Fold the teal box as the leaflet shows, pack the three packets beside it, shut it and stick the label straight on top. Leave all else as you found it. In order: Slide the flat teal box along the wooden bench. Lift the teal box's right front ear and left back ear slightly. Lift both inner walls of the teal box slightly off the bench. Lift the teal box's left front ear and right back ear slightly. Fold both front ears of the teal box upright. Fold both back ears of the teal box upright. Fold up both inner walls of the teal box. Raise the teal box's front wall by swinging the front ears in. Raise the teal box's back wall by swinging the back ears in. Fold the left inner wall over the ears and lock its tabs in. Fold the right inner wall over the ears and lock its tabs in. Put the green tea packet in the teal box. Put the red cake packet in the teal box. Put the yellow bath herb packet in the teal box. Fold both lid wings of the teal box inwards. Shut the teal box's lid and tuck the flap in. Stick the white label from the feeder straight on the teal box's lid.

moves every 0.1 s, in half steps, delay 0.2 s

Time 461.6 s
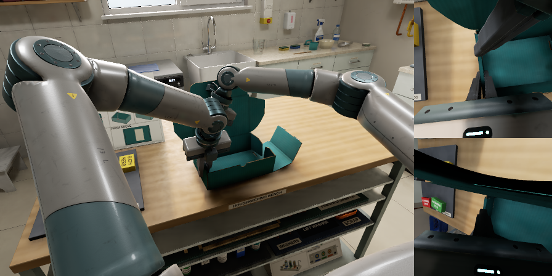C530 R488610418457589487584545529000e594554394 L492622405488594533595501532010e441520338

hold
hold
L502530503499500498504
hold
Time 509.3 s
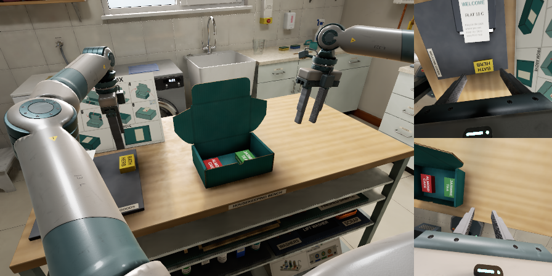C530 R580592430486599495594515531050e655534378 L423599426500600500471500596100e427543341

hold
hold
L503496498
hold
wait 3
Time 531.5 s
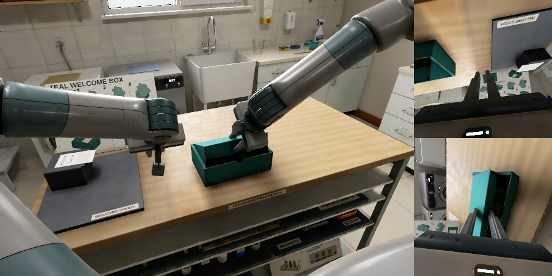C530 R520602416479572566522569431039e603504372 L451594400469573561406487468023e410520306

R506500485465500490500 L345512566443492555500e547528595
R506496485455500486500 L346512565443492555506e547546604
R504496486453500485500 L345512566448492550500e552550604
R504496486453500485505 L361512562455494543505e546556594
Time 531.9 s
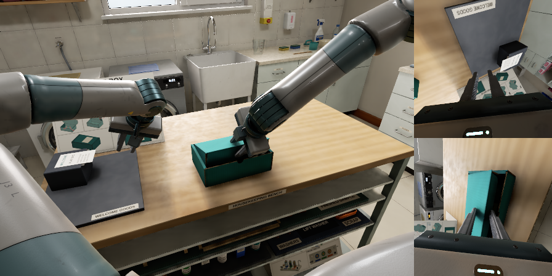C530 R520604414482580557525560424039e603503371 L426596410447577536415453474035e415524318

R504496486451500486500 L402506541471496530500e532544565
R505496481451500486503
R508500470451500486500 L483496507
R512510461455500486518
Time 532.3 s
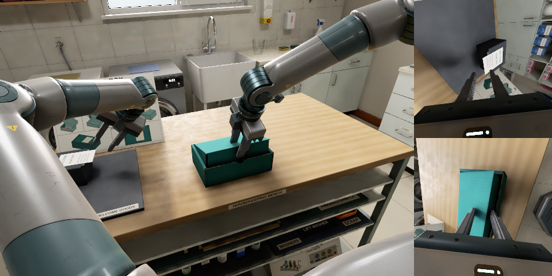C530 R521603412489593535528536411047e605506374 L408598418433572519426435483040e420531329

R514534464 L503496501500500504500
R510550474
R509556483492500498500
R506546490492500498500 L503498498
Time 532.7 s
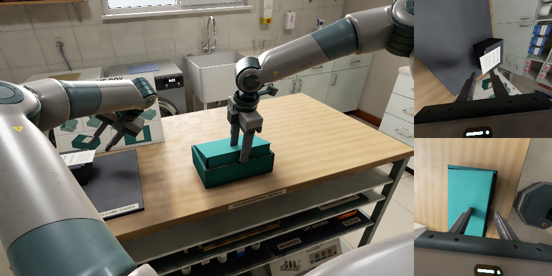C530 R522607407495598517530517406065e604512378 L408598419431570519427433483040e421531329

R504526495
R503514498496500497497
hold
R503494498
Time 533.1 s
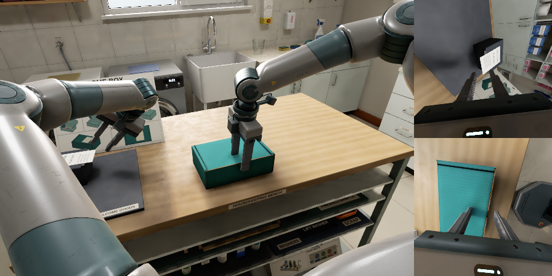C530 R522612406496599514530514406065e604515380 L408598419431570519428433483040e421531329

R504460495e503484489
R507420496497500502500e515472482
R512388505495500507500e539470480
R524388519490498515500e564488492
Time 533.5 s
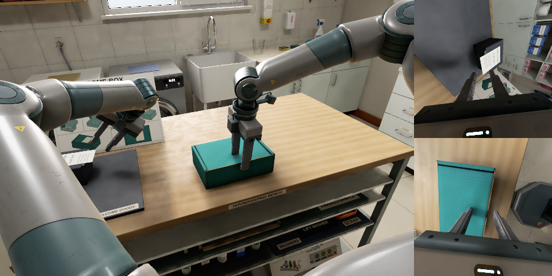C530 R522608406496599513530514406062e604513379 L408598419431570519428433483040e421531330

R544418549484498525500
R561458576479498532493
R573488597475498537500
R577506604473498538486
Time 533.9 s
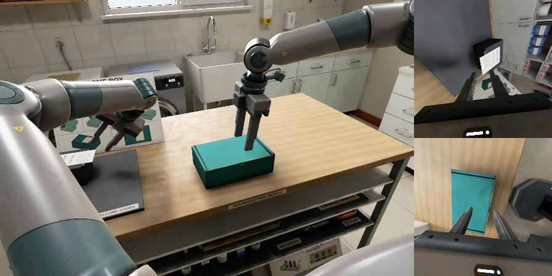C530 R527594411486599506530510405055e617514379 L408598418431570519428433483040e421531329

R578510606474498540500
R572510595477498536486
R551508566484498525500
R528506534492498514500
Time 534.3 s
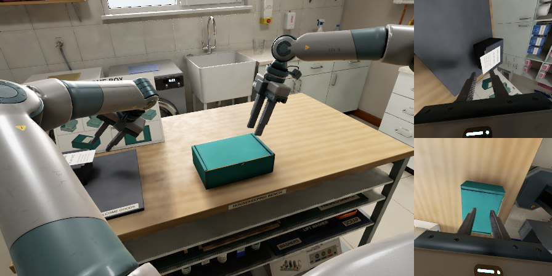C530 R539595428465593492530503405027e633530385 L408598419431570519428433483040e421531329

hold
hold
R499498498
hold
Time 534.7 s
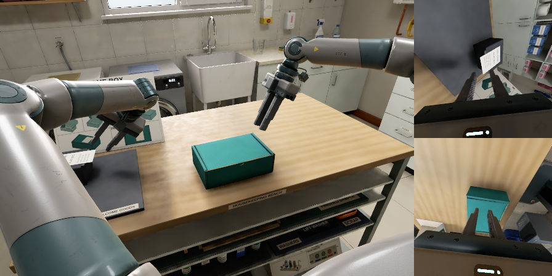C530 R542596432460591488530501405027e636535386 L408598419431570519428433483040e421531329

hold
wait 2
L485516497
L469536497
L452552497
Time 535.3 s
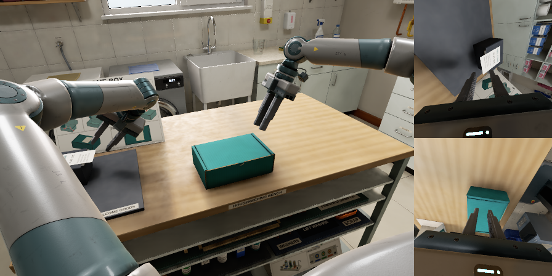C530 R542596432460591488530501405027e636535386 L408598419431570519428433483040e421531329

L445556496500498500500e469558497
L441540492e465554490
L439522486
L454496487
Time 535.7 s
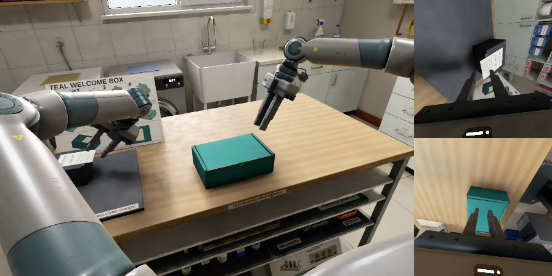C530 R542596433460591488530501405027e636535386 L400606418431570518428433483040e416538329

L472478491
L493472495
L501476497500500500487
L504484500
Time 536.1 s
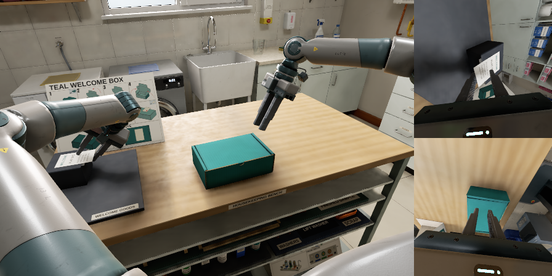C530 R542596432460591488530501405027e636535386 L394605417431570519428433483040e413539326

L506490499500500500482
L506492499
L505494497500500500487
L503496498
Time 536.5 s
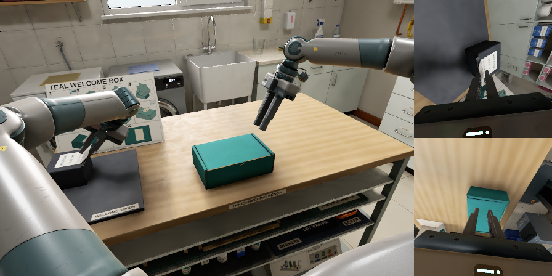C530 R542596432460591488530501405027e636535386 L394603417431570518428433483013e413538326

L502498499
hold
L501496497
L496480497
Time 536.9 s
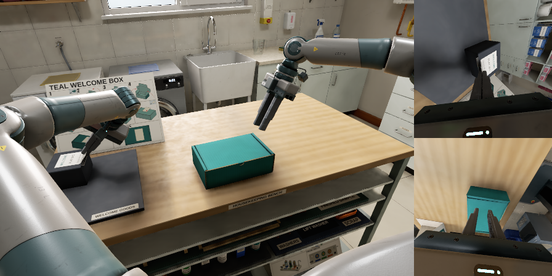C530 R542596432460591488530501405027e636535386 L394603417431570518428433483000e413538326

L491460496
L485444494
L480436493
L475426491
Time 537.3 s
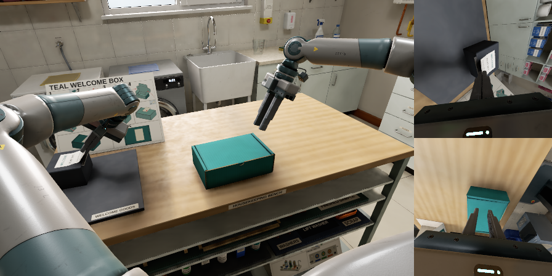C530 R542596432460591488530501405027e636535386 L394599417431570518428433483000e413537325

L469414490
L464406488
L471406489e506464483
L523434492e520466498
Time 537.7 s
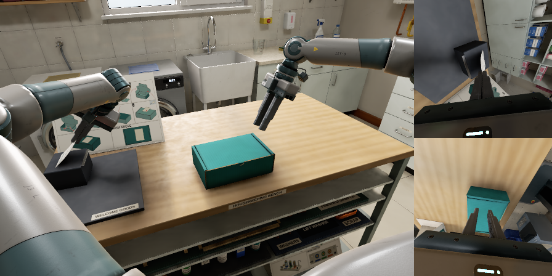C530 R542596432460591488530501405027e636535386 L389587416431570518427433483000e413532321

L589464498501504502500
L643490502502522503500
L670502505504540507500
L676506502505556509500
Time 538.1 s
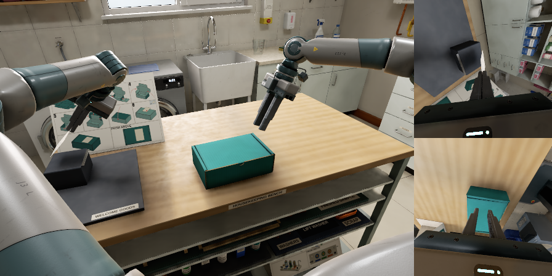C530 R542596432460591488530501405027e636535386 L397579416431570521427433485000e416527321

L676506502505564509500e504482491
L676508502505568509500e506484494
L678508503504570507500e509486500
L679508505504570507500e510492506
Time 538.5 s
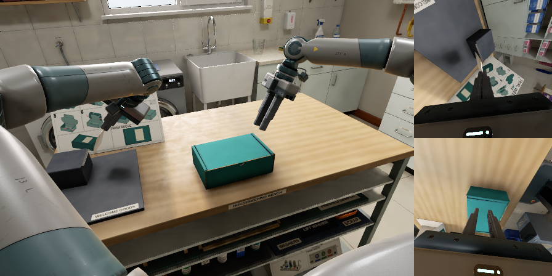C530 R542595432460591488530501405027e636535386 L424580416438565543429429505000e416524319

L681508504504570507500e514494513
L679508505505570509500e515498519
L679508505505570509500e520498523
L679508505505570509500e520502528
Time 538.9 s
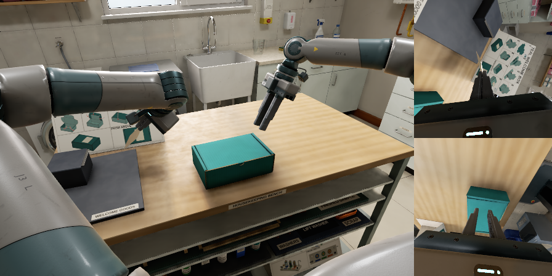C530 R542596432460591488530501405027e636535386 L452582417455562565439426528000e418522320

L678510503504570507500e523504528
L680508502504572507500e525508532
L678508503504570507500e527510535
L678508503507570508500e530512541
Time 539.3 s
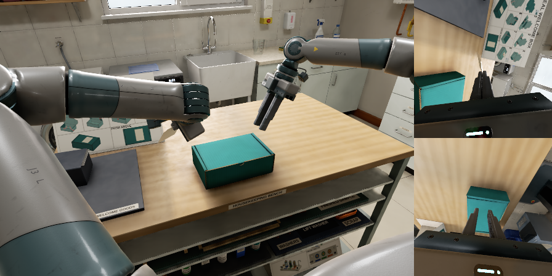C530 R542596432460591488530501405027e636535386 L479583418479558578457422546000e422522324

L678508503507568508500e537512546
L678508503506550506500e567504563
L669506504e595496575
L627504502
